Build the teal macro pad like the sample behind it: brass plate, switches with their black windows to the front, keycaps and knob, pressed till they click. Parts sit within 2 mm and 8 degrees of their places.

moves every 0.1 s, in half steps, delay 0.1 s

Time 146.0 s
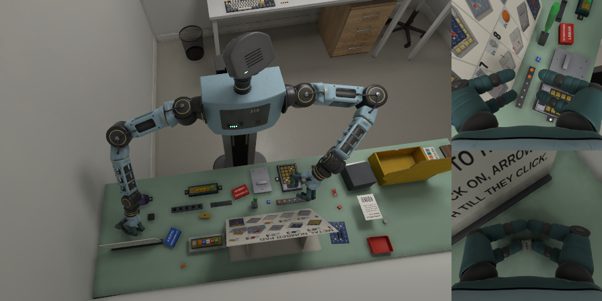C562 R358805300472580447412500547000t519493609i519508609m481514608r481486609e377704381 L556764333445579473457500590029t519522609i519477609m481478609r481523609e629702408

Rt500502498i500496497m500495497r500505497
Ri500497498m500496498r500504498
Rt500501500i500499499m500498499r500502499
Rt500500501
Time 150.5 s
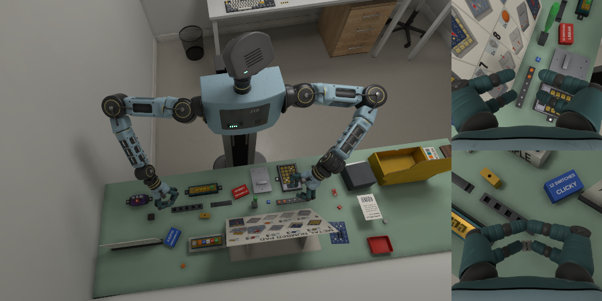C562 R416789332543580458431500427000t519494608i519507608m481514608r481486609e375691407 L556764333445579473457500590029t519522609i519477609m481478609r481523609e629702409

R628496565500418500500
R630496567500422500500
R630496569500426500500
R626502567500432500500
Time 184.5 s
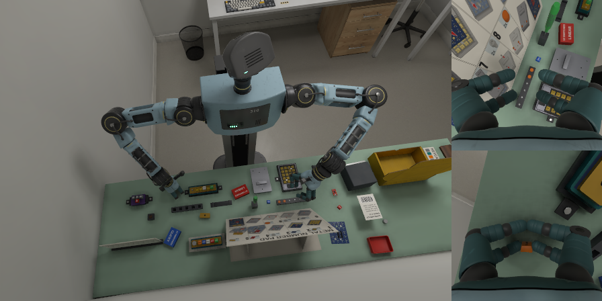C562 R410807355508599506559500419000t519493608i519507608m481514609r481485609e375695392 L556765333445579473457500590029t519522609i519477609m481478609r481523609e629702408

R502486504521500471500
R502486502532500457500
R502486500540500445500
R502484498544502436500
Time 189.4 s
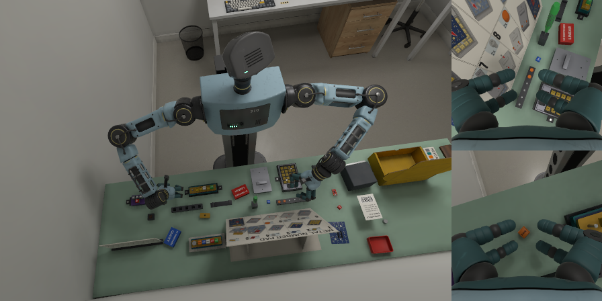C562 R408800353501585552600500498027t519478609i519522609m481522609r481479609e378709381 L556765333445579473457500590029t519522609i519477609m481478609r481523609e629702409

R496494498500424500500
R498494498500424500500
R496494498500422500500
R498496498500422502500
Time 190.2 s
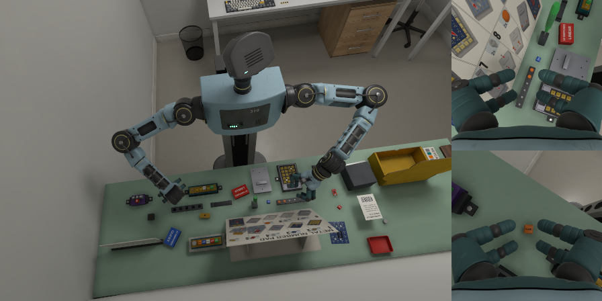C562 R406798352462585536570501572027t519478609i519522609m481522609r481479609e380713378 L556765333445579473457500590029t519522609i519477609m481478609r481523609e629702409

R496494500500422500500
R494496500500422500500
R494496500500424500500
R494496500500424500500
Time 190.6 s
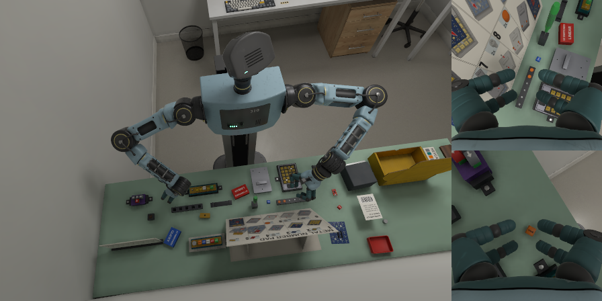C562 R405798351450585514527500596027t519478609i519522609m481522609r481479609e379711380 L556765333445579473457500590029t519522609i519477609m481478609r481523609e629702409

R494496500500424500500
R492496500500422500500
R492496500500422500500
R490496500500422500500
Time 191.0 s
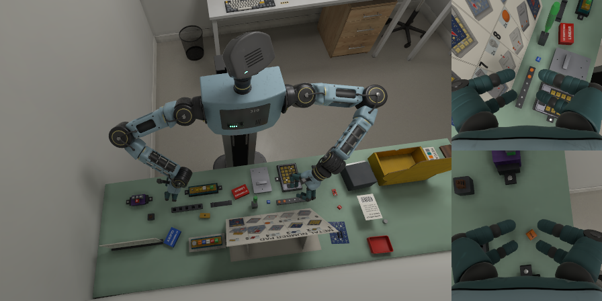C562 R403797350448585494489500599027t519478609i519522609m481522609r481479609e377707384 L556765333445579473457500590029t519522609i519477609m481478609r481523609e629702408

R490498498500422500500
R490502498500426500500
R492512500500440500500
R494520502500456500500
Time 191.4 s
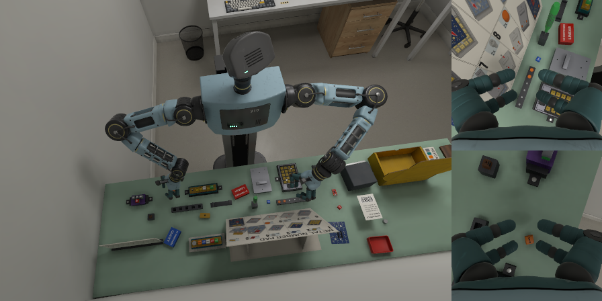C562 R402798349456585473447500585027t519478609i519522609m481522609r481479609e375701389 L556765333445579473457500590029t519522609i519477609m481478609r481523609e629702408

R496518502500474500500
R498512502
hold
hold
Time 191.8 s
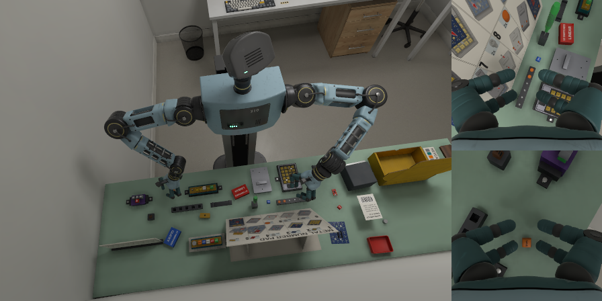C562 R402800349458585469440500580027t519478609i519522609m481522609r481479609e375700390 L556765333445579473457500590029t519522609i519477609m481478609r481523609e629702408

hold
R500508502
R500516502
R500524502
R500524502
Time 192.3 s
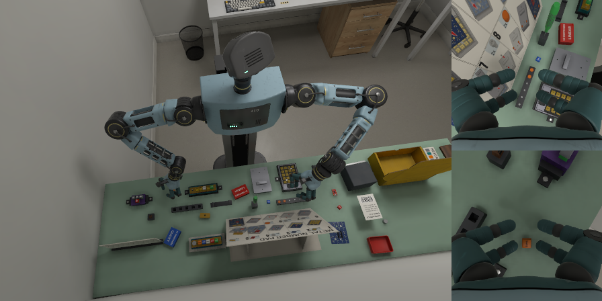C562 R402802349458585469441500580027t519478609i519522609m481522609r481479609e375702389 L556765333445579473457500590029t519522609i519477609m481478609r481523609e629702408

R500520502
R500514502
R500508502
hold
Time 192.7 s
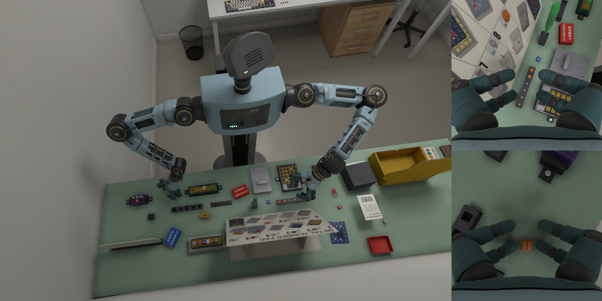C562 R402805349458585469441500580027t519478609i519522609m481522609r481479609e376704388 L556765333445579473457500590029t519522609i519477609m481478609r481523609e629702408

hold
Rt500505500i500495500m500495500r500505500
hold
Rt500505500i500495500
Rt500505500i500495500m500495501r500504501
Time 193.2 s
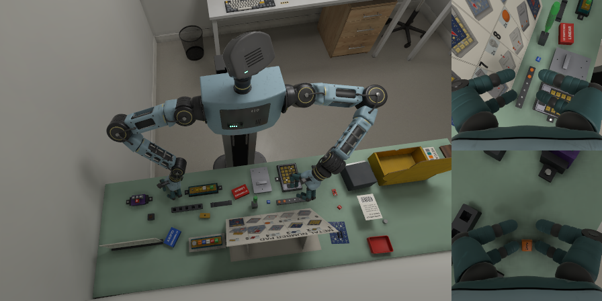C562 R402805349458585469441500580019t519482609i519518609m481518609r481482608e376704388 L556765333445579473457500590029t519522609i519477609m481478609r481523609e629702408

Rt500505500i500495500m500496501r500504501
Rt500505500i500495500m500495501r500504501
Rt500505500i500495500m500495500r500505500
Rt500505500i500495500m500501500r500499500
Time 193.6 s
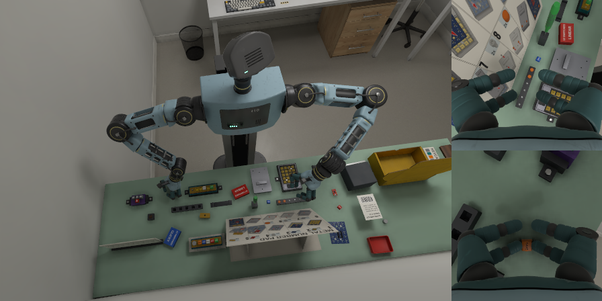C562 R402805349458585469441500580006t519489609i519512609m481514610r481486610e376704388 L556765333445579473457500590029t519522609i519477609m481478609r481523609e629702408

Rt500505500i500495500
Rt500505500i500495500
Rt500501500i500499500m500499500r500501500
Rt500500498i500498498m500496498r500504498
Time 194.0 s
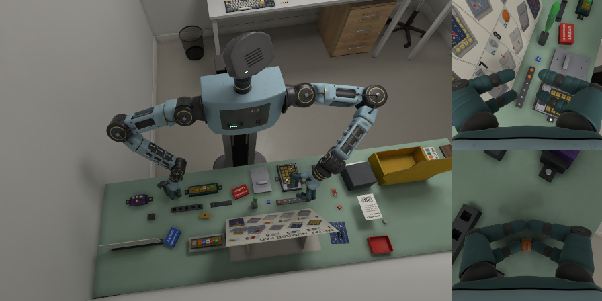C562 R402805349458585469441500580000t519493608i519507608m481513609r481486609e376704388 L556765333445579473457500590029t519522609i519477609m481478609r481523609e629702408

Ri500499498m500497499r500503499
Rt500501498i500498497m500496498r500504498
Rt500503498i500496496m500494496r500506496
Rt500501500i500500499m500498499r500502499
Rm500498499
hold
Ri500499500
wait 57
R500484502500506500500
R502466502500516500500
R508454500498538500500
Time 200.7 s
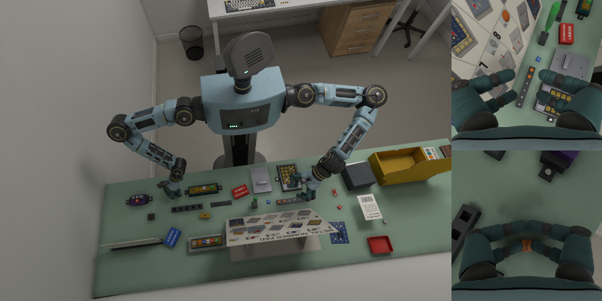C562 R402803349457586471443500582000t519494608i519507608m481514609r481486609e375703389 L556765333445579473457500590029t519522609i519477609m481478609r481523609e629702408

R512452500498556500500
R520456499500570500500
R526462499500576500500
R530468499500578500500e516534457
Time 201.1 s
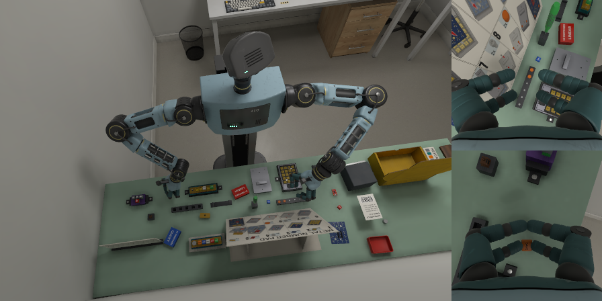C562 R404796349450586486474501597000t519494608i519507608m481514609r481486609e376705386 L556765333445579473457500590029t519522609i519477609m481478609r481523609e629702408

R532474499500580500500e518534455
R532480499500580502500
R534482501500578500500
R532486501500578500500
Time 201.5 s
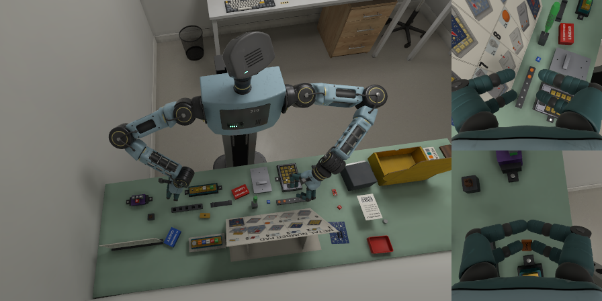C562 R409793349449586506514501599000t519494608i519507608m481514609r481486609e379711379 L556765333445579473457500590029t519522609i519477609m481478609r481523609e629702408

R532488501500578500500
R532492499500578500500
R532492499500578500500
R530494501500578500500
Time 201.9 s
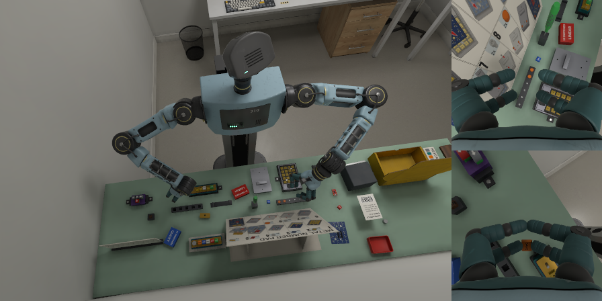C562 R415791350458586530559501581000t519494608i519507608m481514609r481486609e381714375 L556765333445579473457500590029t519522609i519477609m481478609r481523609e629702409

R528494501500580500500
R528496501500580498500
R528496501500580498500
R528496503500578500500
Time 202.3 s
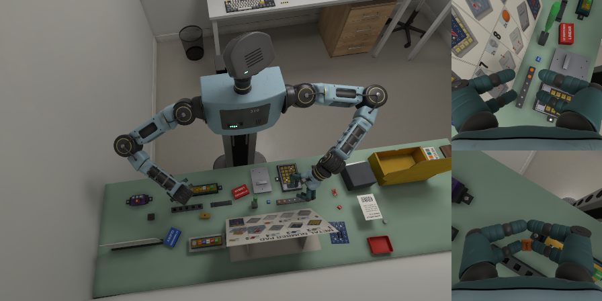C562 R420790350475586545588501547000t519494608i519507608m481514609r481486609e382715374 L556765333445579473457500590029t519522609i519477609m481478609r481523609e629702409

R528496503500578500500
R528498503500578500500
R530498503500578498500
R530498503498580498500
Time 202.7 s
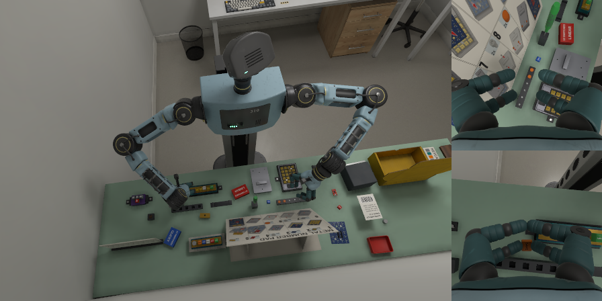C562 R425790350494586551599501510000t519494608i519507608m481514609r481486609e381713376 L556765333445579473457500590029t519522609i519477609m481478609r481523609e629702409

R530498503498580500500
R528498505500580500500
R530498505500578498500
R530498505500578498500
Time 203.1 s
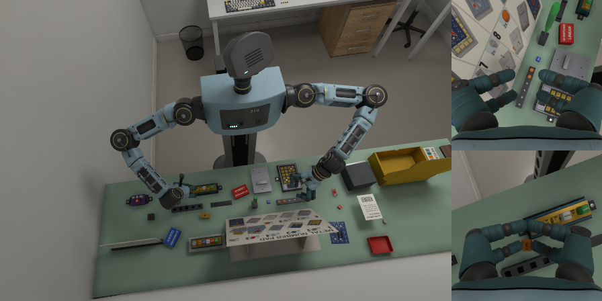C562 R431790351519586547592501461000t519494608i519507608m481514609r481486609e378709380 L556765333445579473457500590029t519522609i519477609m481478609r481523609e629702409

R532498505498578498500
R534498507498578500500
R536498507498580500500
R538498507500580500500
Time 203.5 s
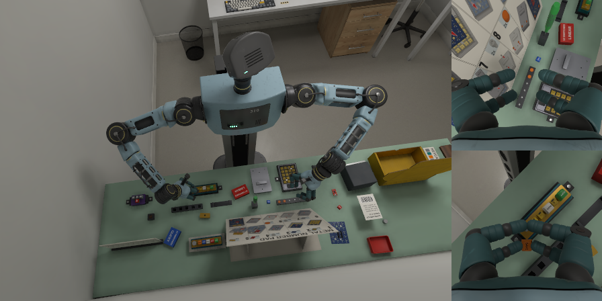C562 R437790351537586534566501425000t519494608i519507608m481514609r481486609e376703385 L556765333445579473457500590029t519522609i519477609m481478609r481523609e629702409

R540500507500580498500
R542504508498578498500
R544510510498574498500
R536522507498560498500
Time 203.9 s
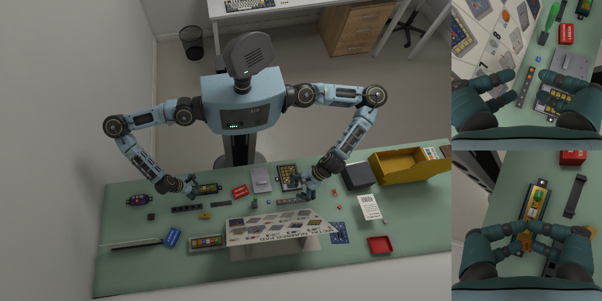C562 R443790351548586514528500404000t519494608i519507608m481514609r481486609e375697389 L556765333445579473457500590029t519522609i519477609m481478609r481523609e629702408

R524530507498542498500
R512526504
hold
hold
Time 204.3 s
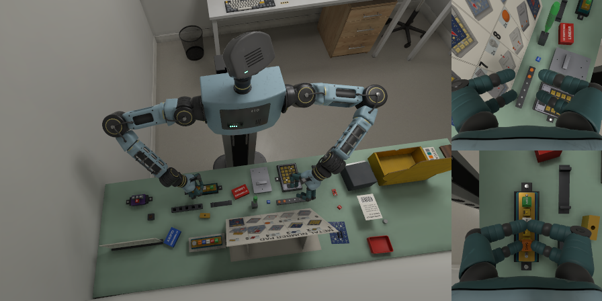C562 R447794352551586505510500401000t519494608i519507608m481514609r481486609e375698389 L556765333445579473457500590029t519522609i519477609m481478609r481523609e629702408

hold
R500500502500500500500
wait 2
R500504500
R500508500
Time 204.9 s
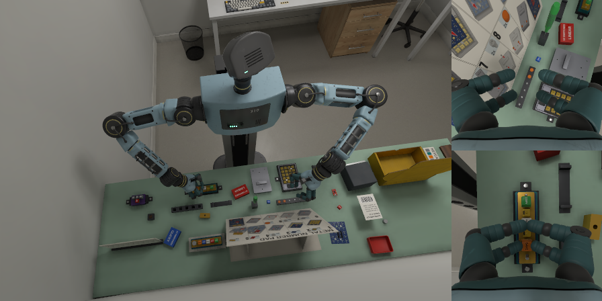C562 R447795352551586505510500400000t519494608i519507608m481514609r481486609e375698389 L556765333445579473457500590029t519522609i519477609m481478609r481523609e629702408

R500508502
R500508502
R500510502
R500510502
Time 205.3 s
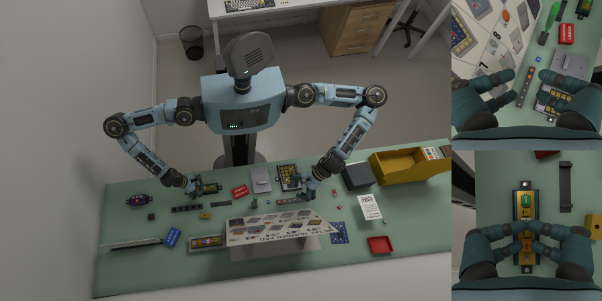C562 R446796352551586505510500400000t519494608i519507608m481514609r481486609e375700388 L556765333445579473457500590029t519522609i519477609m481478609r481523609e629702408

hold
hold
hold
R500502502
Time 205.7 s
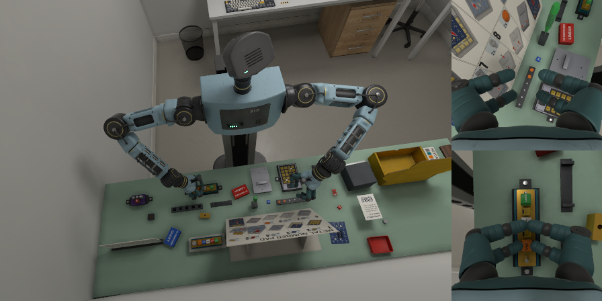C562 R447797352551586505510500400000t519493608i519507608m481513608r481486608e375700388 L556765333445579473457500590029t519522609i519477609m481478609r481523609e629702408

R500504502t500497500i500502500m500500499r500500499
R500500502t500491501i500508501m500504500r500497500
R500494502t500488501i500511501m500506501r500495501
R500486502i500510501m500506501r500495501
R500482502t500495500
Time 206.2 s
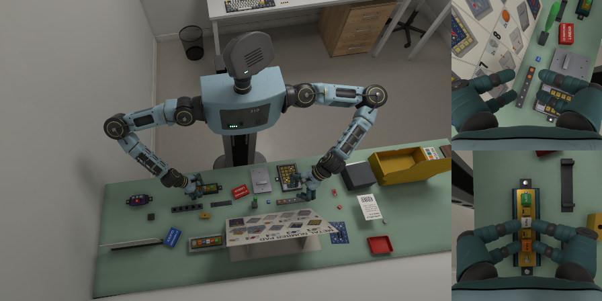C562 R446796352551586505510500400020t519482609i519518609m481519609r481482609e375700388 L556765333445579473457500590029t519522609i519477609m481478609r481523609e629702408

R500484502
hold
hold
hold
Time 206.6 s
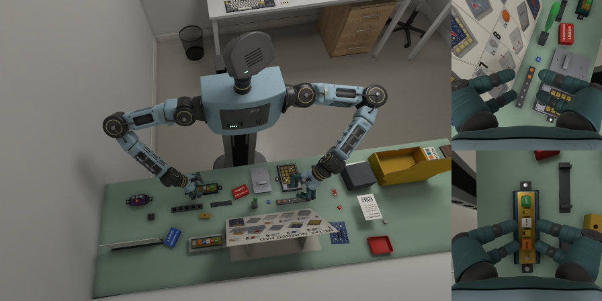C562 R446795352551586505510500400022t519481609i519519609m481520609r481481609e375698389 L556765333445579473457500590029t519522609i519477609m481478609r481523609e629702408

hold
R500500502t500505500i500495500m500495500r500505500
hold
Rt500505500i500495500m500495500r500505500
Rt500505500i500495500m500495500r500505500
Rt500505500i500495500m500495500r500505500
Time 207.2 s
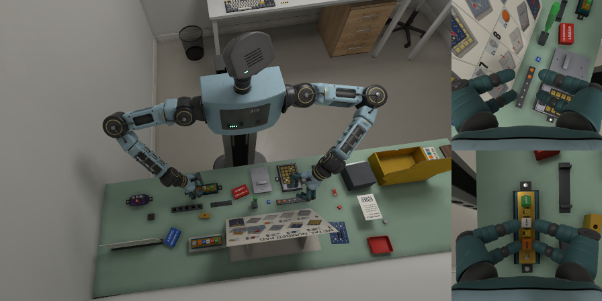C562 R446795352551586505510500400012t519486609i519515609m481515609r481486609e375698389 L556765333445579473457500590029t519522609i519477609m481478609r481523609e629702408

Rt500505500i500495500m500495500r500505500
Rt500505500i500495500m500495500r500505500
Rt500505500i500495500m500495500r500505500
Rt500504500i500495500m500495500r500505500
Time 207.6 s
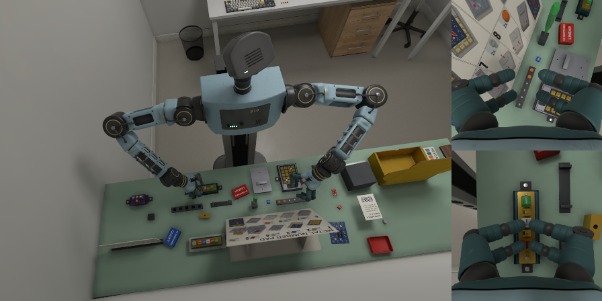C562 R446795352551586505510500400000t519493609i519508609m481509609r481492609e375698389 L556765333445579473457500590029t519522609i519477609m481478609r481523609e629702408

Rt500501500i500499500m500499500r500501500
R500502502t500502498i500497497m500498498r500503498
R500506502i500496497m500497498
R502510502
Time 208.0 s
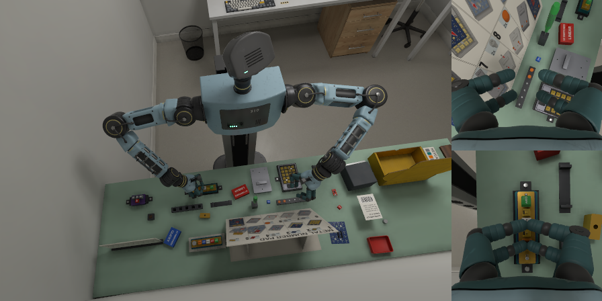C562 R446795352551586505510500400000t519494609i519507609m481507609r481494609e375699389 L556765333445579473457500590029t519522609i519477609m481478609r481523609e629702408

R502510502t500502499
R504514502
R504516502
R504520502i500498498m500500501r500501500
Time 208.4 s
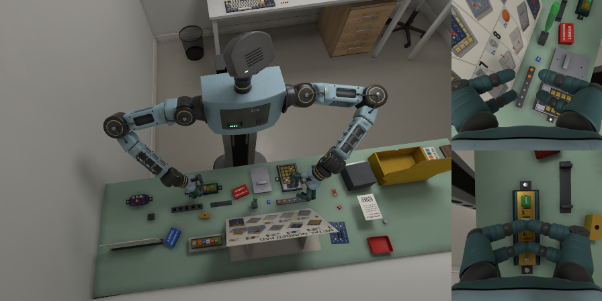C562 R447796352550586504510499400000t519494609i519507609m481506606r481494606e375700388 L556765333445579473457500590029t519522609i519477609m481478609r481523609e629702408

R504522502t500501499m500500501r500500501
R504524502
R504526502
R504528502m500501503
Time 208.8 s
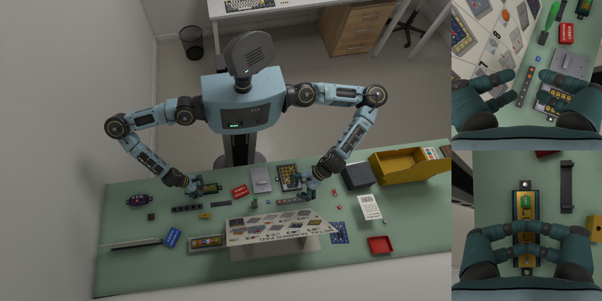C562 R447797352549587504510499400000t519494609i519507609m481506603r481494603e375701388 L556765334444579473457500590029t519522609i519477609m481478609r481523609e629702408

R504530502m500501504r500499504
R504532502
R496502498500500498500t500501499m500501506r500499506
R494500500502500496500
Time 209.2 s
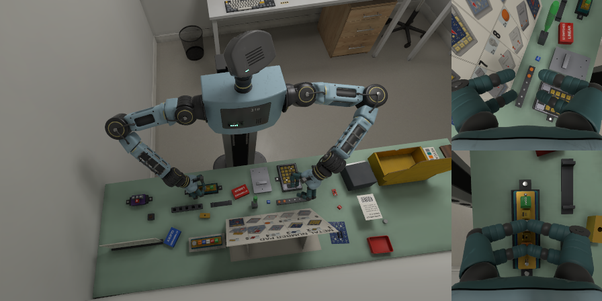C562 R448798352548588503510499400000t519494609i519507609m481507601r481494601e376701388 L556765334444579473457500590029t519522609i519477609m481478609r481523609e629702408

Ri500498498
hold
Ri500499499m500502504r500499504
Rr500498503
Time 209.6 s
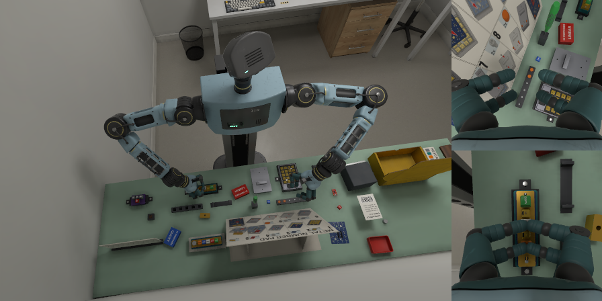C562 R447797352549587504509499400000t519494609i519507609m481506605r481494605e375700388 L556765333444579473457500590029t519522609i519477609m481478609r481523609e629702408

Rm500503503
Rt500500499 L498500500t500505507i500495507m500495507r500505507
Lt500518518i500482518m500481518r500519518
Rr500498503 Lt500532521i500467521m500466521r500534521
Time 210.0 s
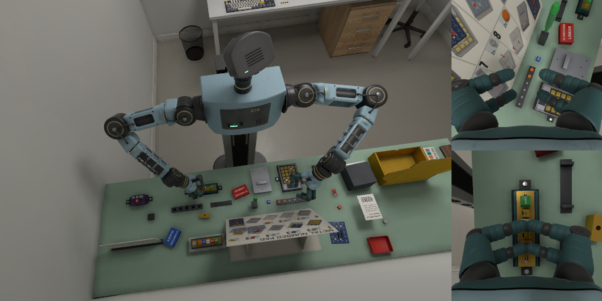C562 R447797352549587504509499400000t519494608i519507609m481506604r481494604e375700388 L556765333445579473457500590042t519529618i519472617m481472617r481528617e629702408

Rr500497503 Lt500535514i500467515m500466515r500534515
Rt500501500i500498499 Lt500523505i500473506m500473506r500527506
Lt500512500
Rm500504504
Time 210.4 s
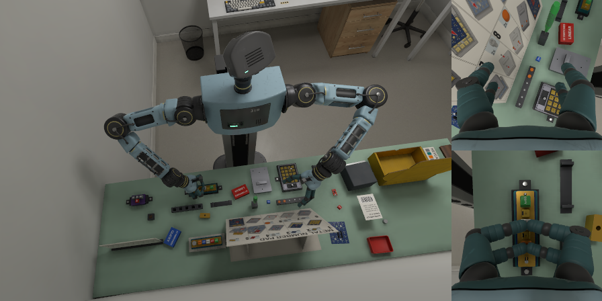C562 R447797352549587504509499400000t519494609i519507609m481506604r481494604e375700388 L556765333444579473457500590111t519564631i519437631m481436631r481564631e629702408

hold
R498504502 Lt500495500i500506500m500506500r500494500
R498490504500500496500t500497500i500503499m500508504r500493504 L494504502500502500500t500488500i500512500m500512500r500488500
R496472500500502496500t500489501i500510501m500515505r500485505 L488508502t500488500
R487448481500512496500t500485500i500515500m500517504r500482504 L484510501500504500500t500489499i500510499m500510499r500490499
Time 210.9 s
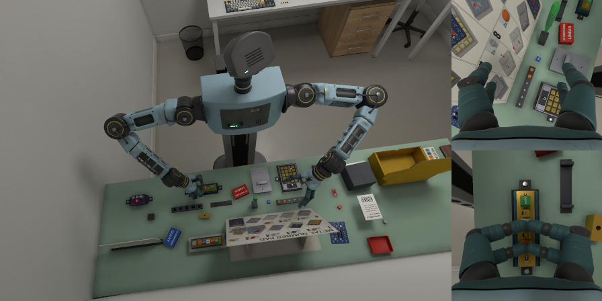C562 R447796352550587504509499400000t519492609i519508608m481510606r481490606e375699389 L556765333444579474457500590099t519557631i519442632m481442632r481558632e629702408

R473432459500526496500t500487500r500487502 L484512501500504500500t500489499i500510499m500511499r500490499
R456426436500542496500t500493500r500494501 L484514503500506498500t500488500i500511500m500511500r500489500
R445426420500554496500t500498500i500503500m500502500 L482518503500506498500t500487500i500512500m500512500r500488500
R437430410500564496500 L476520503500508498500t500487500i500512500m500512500r500488500
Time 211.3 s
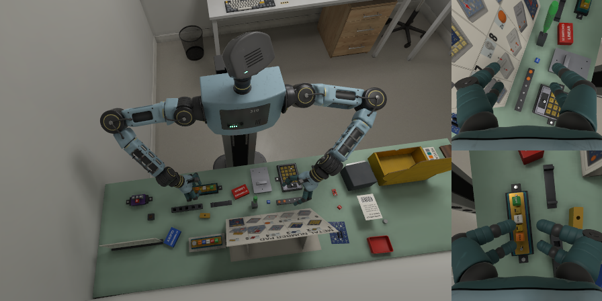C562 R442786344551586497494500400028t519478609i519522609m481524609r481476609e375690392 L553767333444579475459500591073t519543631i519454631m481454631r481546631e628705405

R435432406498570496500m500499500r500501500 L472522501500510498500t500488500i500512500m500512500r500488500
R435434406496572496500 L470524501500512500500t500488500i500512500m500512500r500488500
R435434406496574496500m500498500 L472526501500512500500t500489500i500512500m500512500r500488500
R437436408496574496500r500501500 L470528503500514498500t500495500i500512500m500512500r500488500
